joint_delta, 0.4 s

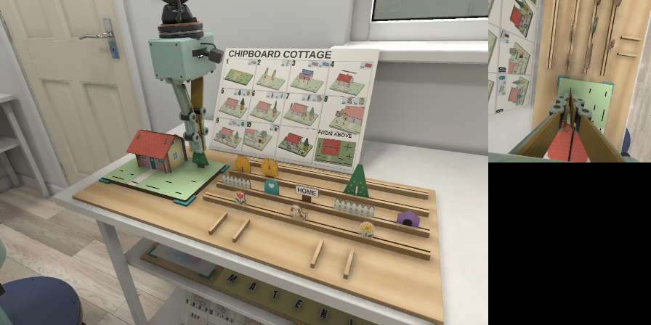R joints 54 36 116 1 28 36, 431 -542 89, 0 1 -100, -100 0 0, 2. Torso joints 18. Base. Camera -94 -961 382, 77 43 -47, 46 -89 -6

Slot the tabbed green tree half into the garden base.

R500500500501500499515 B500500500
